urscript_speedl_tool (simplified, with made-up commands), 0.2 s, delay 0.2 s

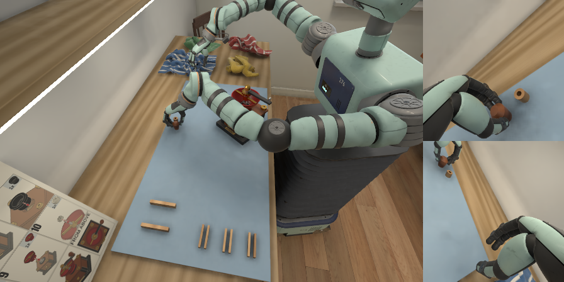R -53 481 875, 0 100 0, -94 0 -34, 29, tips 13 19 105, 20 60 105, 6 60 105. L -136 553 570, 0 100 0, 100 0 9, 20, tips 13 -23 104, 20 -55 105, 5 -55 105. Camera 594, 0 76 66, 100 0 0

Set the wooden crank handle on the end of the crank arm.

right: speedl(in_tool([0.000, 0.000, 0.000, 0.00, 0.00, 0.00]), a=5)
right: rq_move(164)
right: set_thumb([0.000, 0.000, 0.000])
right: set_index([0.000, 0.000, 0.000])
right: set_middle([0.000, 0.000, 0.000])
left: speedl(in_tool([-0.017, 0.082, -0.162, 0.00, 0.04, 0.36]), a=5)
left: rq_move(240)
left: set_thumb([0.000, 0.000, 0.000])
left: set_index([0.000, 0.000, 0.000])
left: set_middle([0.000, 0.000, 0.000])
